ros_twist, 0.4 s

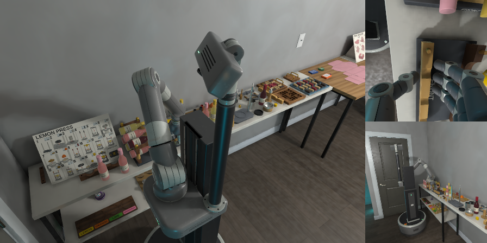R -207 -454 853, -2 -15 -99, 1 -99 15, 28, tips 0 -27 176, 30 24 178, 0 25 178, -30 25 178. Base. Camera 313 567 1906, -39 -68 -62, -86 50 -1

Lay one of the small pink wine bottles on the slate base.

twist: {linear: {x: 0.001, y: 0.001, z: 0.068}, angular: {x: 0.00, y: 0.00, z: 0.00}}
gripper: {position: 0.028}
thumb: {thumb_x: 0.000, thumb_y: 0.000, thumb_z: 0.000}
index: {index_x: 0.000, index_y: 0.000, index_z: 0.000}
middle: {middle_x: 0.000, middle_y: 0.000, middle_z: 0.000}
ring: {ring_x: 0.000, ring_y: 0.000, ring_z: 0.000}
cmd_vel: {linear: {x: 0.000, y: 0.000}, angular: {z: 0.000}}
